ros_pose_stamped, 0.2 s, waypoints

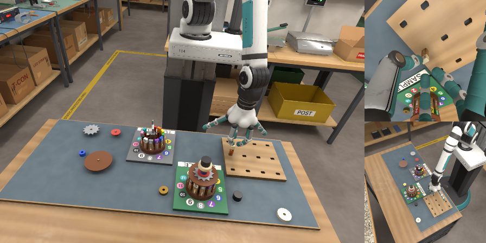R 471 183 104, 0 0 -100, 100 1 0, 23, tips 0 -20 147, 113 -37 129, 12 16 147, -11 16 147, -112 -37 129. Base. Camera 1102 -19 639, -80 0 -60, -6 99 8
pose: {position: {x: 0.4714, y: 0.1831, z: 0.1039}, orientation: {x: 0.704, y: 0.710, z: 0.001, w: 0.001}}
gripper: {position: 0.0232}
thumb: {thumb_x: 0.0000, thumb_y: -0.0197, thumb_z: 0.1467}
index: {index_x: 0.1130, index_y: -0.0368, index_z: 0.1290}
middle: {middle_x: 0.0116, middle_y: 0.0160, middle_z: 0.1466}
ring: {ring_x: -0.0115, ring_y: 0.0156, ring_z: 0.1465}
little: {little_x: -0.1124, little_y: -0.0368, little_z: 0.1295}
base: {forward: 0.0000, left: 0.0000, turn_left: 0.000}

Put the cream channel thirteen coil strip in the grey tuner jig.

pose: {position: {x: 0.4714, y: 0.1834, z: 0.1036}, orientation: {x: 0.704, y: 0.710, z: 0.001, w: 0.001}}
gripper: {position: 0.0231}
thumb: {thumb_x: 0.0000, thumb_y: -0.0196, thumb_z: 0.1466}
index: {index_x: 0.1131, index_y: -0.0369, index_z: 0.1293}
middle: {middle_x: 0.0117, middle_y: 0.0160, middle_z: 0.1466}
ring: {ring_x: -0.0114, ring_y: 0.0154, ring_z: 0.1465}
little: {little_x: -0.1119, little_y: -0.0361, little_z: 0.1294}
base: {forward: 0.0000, left: 0.0001, turn_left: 0.000}
